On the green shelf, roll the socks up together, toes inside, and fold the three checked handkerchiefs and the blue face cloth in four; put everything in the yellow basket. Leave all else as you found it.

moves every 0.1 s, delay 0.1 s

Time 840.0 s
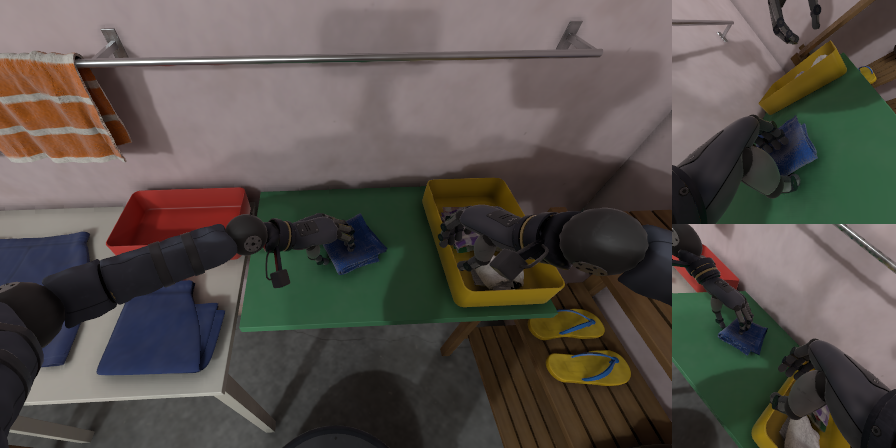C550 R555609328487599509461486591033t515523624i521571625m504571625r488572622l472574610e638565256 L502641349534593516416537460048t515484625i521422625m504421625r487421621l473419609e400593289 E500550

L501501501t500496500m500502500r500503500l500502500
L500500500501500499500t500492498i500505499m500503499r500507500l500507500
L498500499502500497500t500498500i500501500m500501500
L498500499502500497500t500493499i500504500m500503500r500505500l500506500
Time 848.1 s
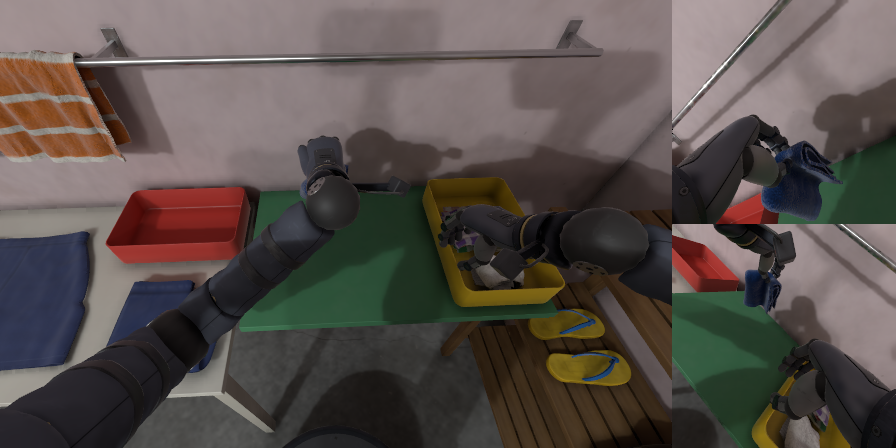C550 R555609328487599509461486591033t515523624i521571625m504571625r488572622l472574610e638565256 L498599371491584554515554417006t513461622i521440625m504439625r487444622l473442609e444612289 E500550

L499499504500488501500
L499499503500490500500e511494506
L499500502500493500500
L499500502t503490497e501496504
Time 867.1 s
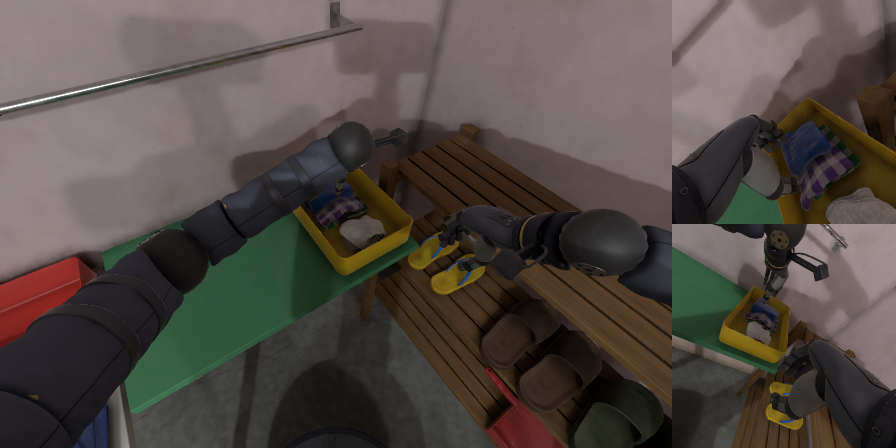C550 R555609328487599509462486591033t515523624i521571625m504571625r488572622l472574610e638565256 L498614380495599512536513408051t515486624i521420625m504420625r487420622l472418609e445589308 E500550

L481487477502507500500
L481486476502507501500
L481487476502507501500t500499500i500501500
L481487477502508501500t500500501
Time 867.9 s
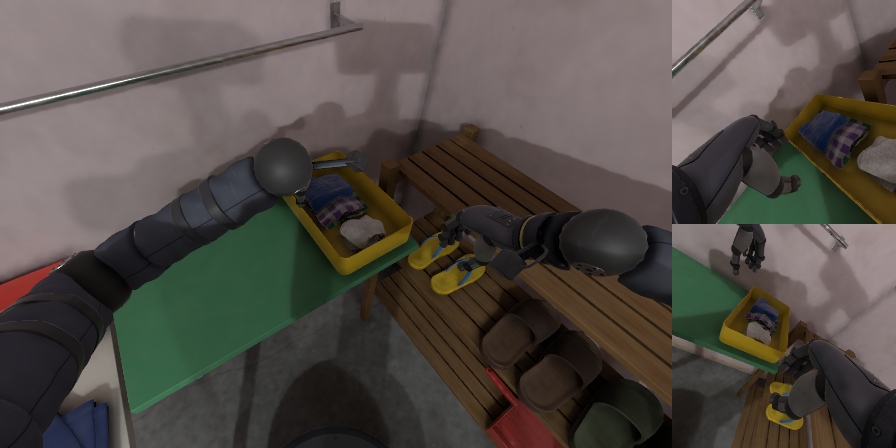C550 R555609328487599509462486591033t515523624i521571625m504571625r488572622l472574610e638565256 L483602361497598521516521403051t515486625i521421625m504420625r487420622l472418609e419592301 E500550

hold
L500500500
hold
Rt500498500i500501500m500502500r499501500l500502500 Lt500501499i500499500m500499500r500499500l500499500
R500499500 L498499498500501500500
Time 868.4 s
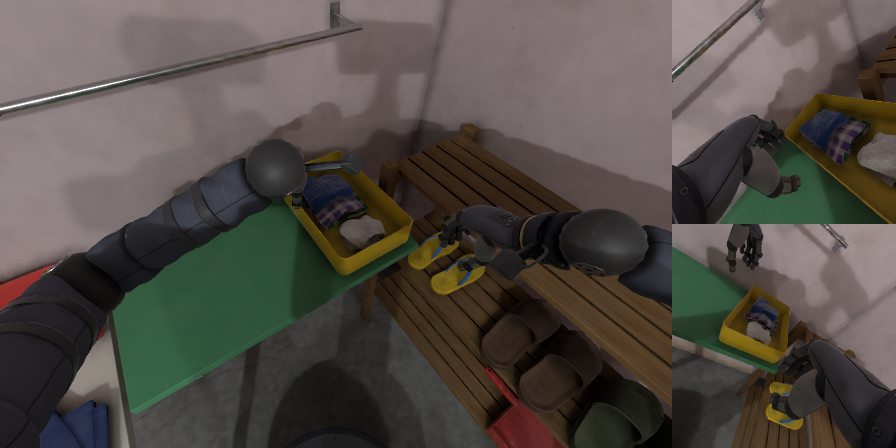C550 R555609328487599509462486591033t515523624i521571625m504571625r488572622l472574610e638565256 L482602360497598521515521403051t515486625i521421625m504420625r487420622l472418609e417592300 E500550

R500498500t500495500i500504500m500504500r500504500l500505500 L494498496t500503500i500496500m500497500r500497500l500497500
R500498500i500504500 L490498493499502500500m500497500
R499497499t500496500i500504500m500504500r500504500l500504500 L487497491499503500500t500504500i500496500m500496500r500496500l500497500
R500496499t500496500i500504500m500504500r500504500l500504500 L487497490499504500500t500503500i500497500m500496500r500496500l500497500
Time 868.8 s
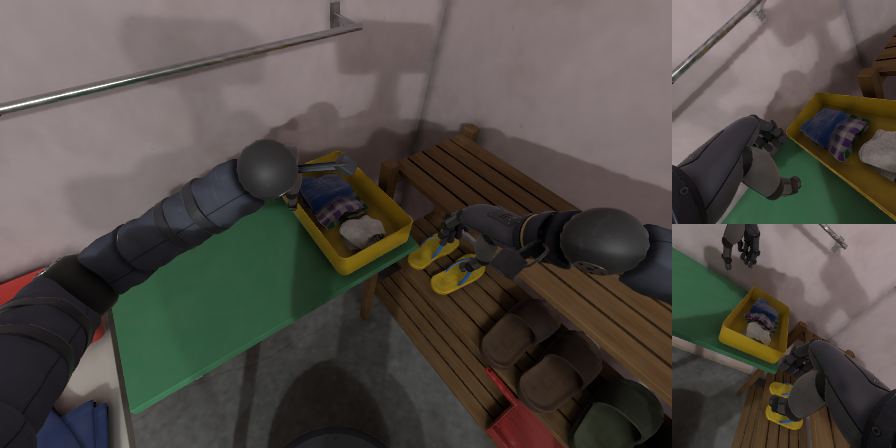C550 R555609328487599509462486591041t515519624i521575625m504575625r488576622l472578610e638565256 L480601358497598520513520403056t515489624i521417625m504418625r487417622l472415609e414592299 E500550

R500497500t500496500i500504500m500504500 L487497490499504500500t500504500i500497500r500496500l500497500
R500497500t500494500i500506500m500505500r500505500l500505500 L487497490499503500500t500504500i500497500m500496500r500496500l500497499
R500497500t500496500i500503500m500503500r500503500l500503500 L487497490499503500500i500497500l500498499
R500497500t500494500i500506500m500506500r500506500l501503500 L486497491499504500500t500504500i500496500m500496500r500496500l500497499
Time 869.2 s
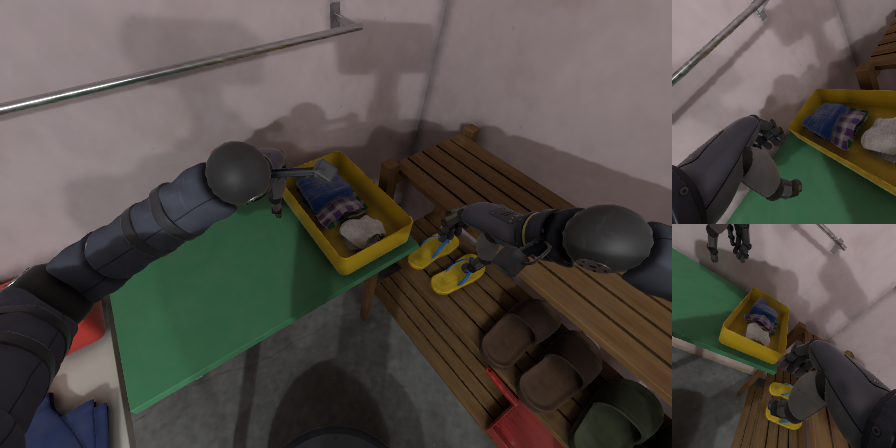C550 R555607328487599509462486591051t515514624i521580625m504580625r488580622l472583610e638565256 L474600354499598519507519402064t515493624i521414625m504414625r487413622l472411609e407591295 E500550

R500497500t500497500i500503500m500503500r500503500l500502500 L486497490499504500500t500504500i500496500m500497500
R500496500t500494500i500507500m500507500r500507500l500505499 L487497490499503500500t500505500i500495500m500496500r500496500l499493498
R500496500t500497500i500503500m500503500r500503500 L487496491499503500500m500497500
R500497500t500493500i500507500m500507500r500507500l500504499 L487497491499503500500t500504500i500496500m500495500r500496500l500496498
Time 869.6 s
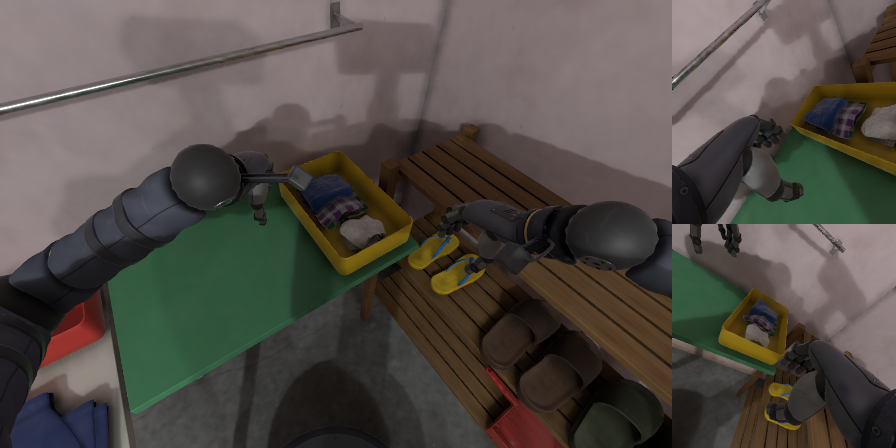C550 R555606328487599509462486591062t515509624i521585625m504585625r487586622l473587609e638564256 L468599349500598518502518402073t515497624i521409625m504409625r487409622l472408608e400590290 E500550

R500497500t500497500i500502500m500503500r500503500l500503499 L487497490499504500500t500504500i500497500r500496500l500496498
R500497500t500493500i500507500m500507500r500507500l500506498 L487497490499504500500t500505500i500496500m500495500r500495500l500495498e482492489
R500497500t500496500i500503500m500503500r500503500l500503499 L486496490499503500500i500496500l499494498
R500497500t500492500i500507500m500507500r500507500l500506497 L487496491499503500500t500504500i499496500m500496500r500496500l499494497
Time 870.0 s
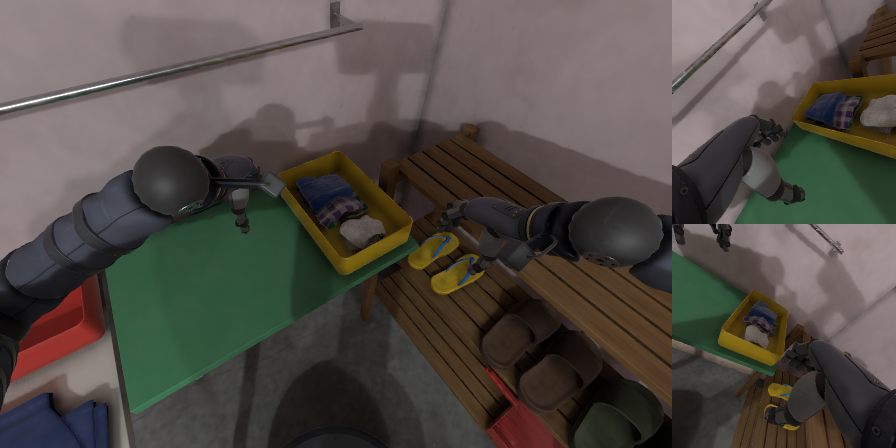C550 R555604328487599509462486591073t515503624i521591626m504591625r487592622l473593608e638564256 L462597345501599517496517401083t515503624i522404625m504404625r487404622l473406607e393588285 E500550

R500497500t500496500i500503500m500503500r500503500l500503499 L487497491499503500500t501503500i499496500m500496500r500496500l499495498
R500497500t500493500i500506500m500507500r500507500l499506497 L487497490499504500500t501504500i500497500m500495500r500495500l500495498
R500497500t500497500m500504500r500504500l500503499 L487497490499504500500t500503499i500497500l499495497
R500497500t501494499i500505499m500507500r500507500l500505497 L487497490499503500500t500504499i500497499m500496500r500496500l500496498
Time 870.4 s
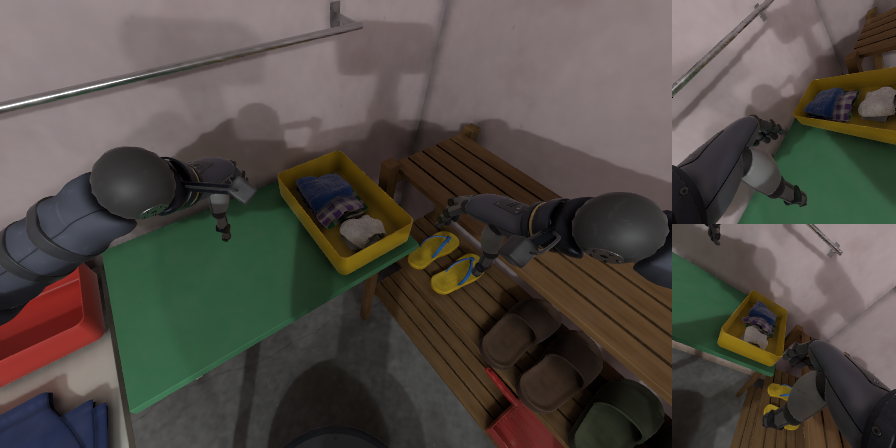C550 R555603328487599509462486591088t514495624i521598626m504598625r487598622l472599605e638564257 L457595340501599515491515402094t515507624i521399625m504399625r487398622l472401605e386585279 E500550

R500497500i500503499m500504500r500504500l500503499 L487497491499503500500t500503499i500497499m501496500r501496500l500497498
R500497500t500495499i500505499m500505500r500505500l500504498 L489498493499503500500
L493498495500502500500m500498500
R500499500 L497499497l499497499
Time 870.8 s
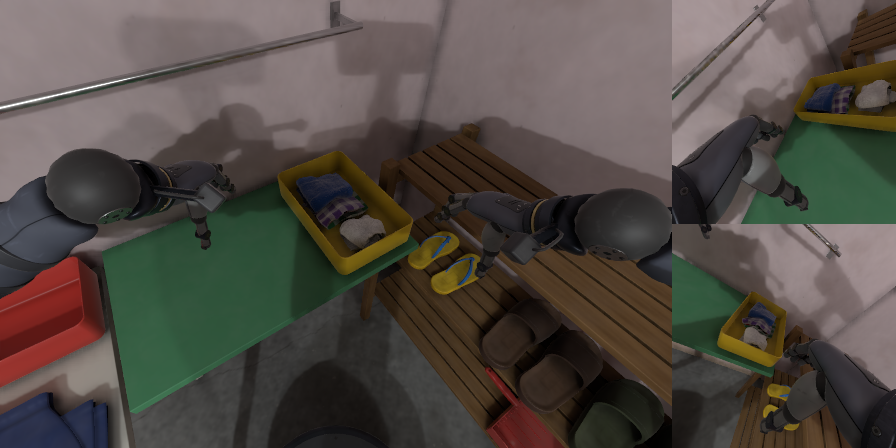C550 R555602328487599509462486591096t515489623i521604625m504604625r487605622l472603603e638563257 L451594337502599514486514402096t515511623i521398625m504394625r488393622l473398604e380581272 E500550

L499500499
hold
hold
hold
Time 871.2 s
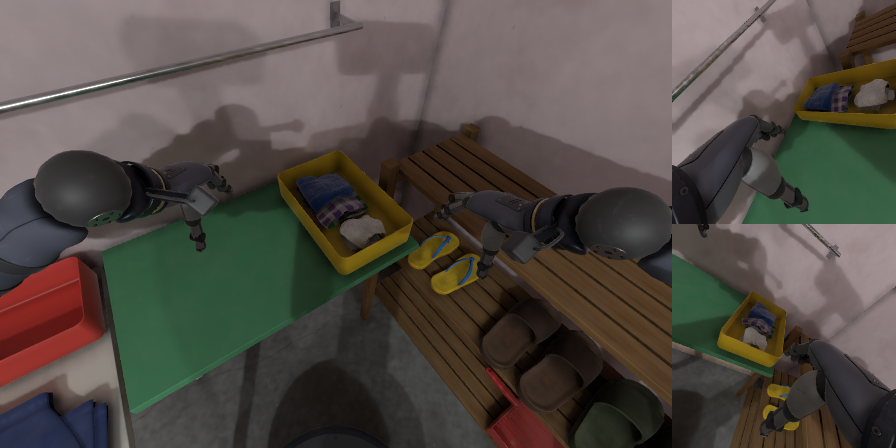C550 R555601328487599509462486591096t515488623i521606624m504606625r487607622l472605602e638563257 L450594336502599514486514402096t515512623i521397625m504394625r488393622l472396602e379580271 E500550

hold
hold
hold
hold
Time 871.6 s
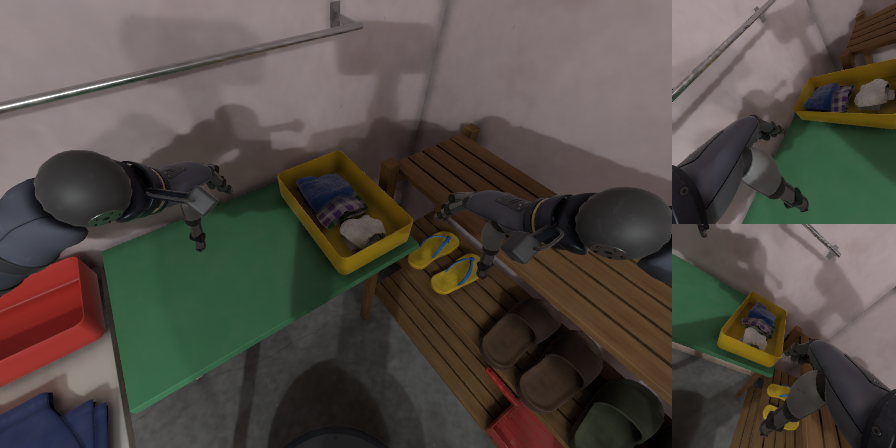C550 R555601328487599509462486591096t515488623i521606624m504606625r487607622l472605602e638563257 L450594336502599514486514402096t515512623i521397625m504394625r488393622l472395602e379580271 E500550

hold
hold
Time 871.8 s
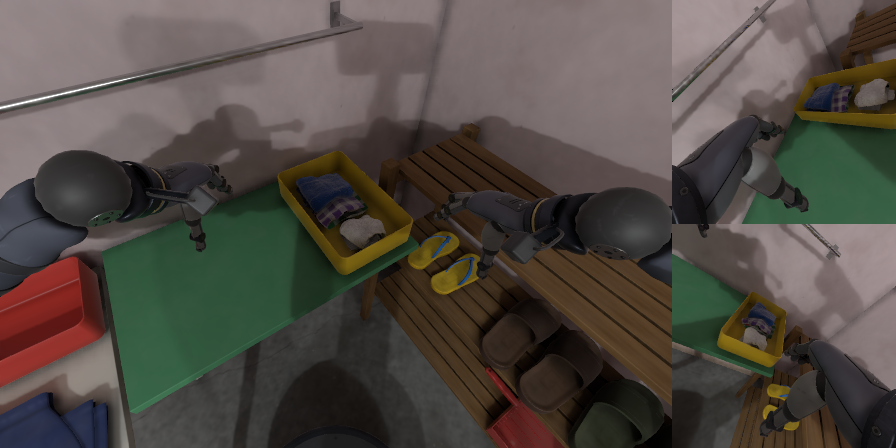C550 R555601328487599509462486591096t515488623i521606624m504606625r487607622l472605602e638563257 L450594336502599514486514402096t515512623i521397625m504394625r488393622l472395602e379580271 E500550

hold
hold
hold
hold
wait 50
done
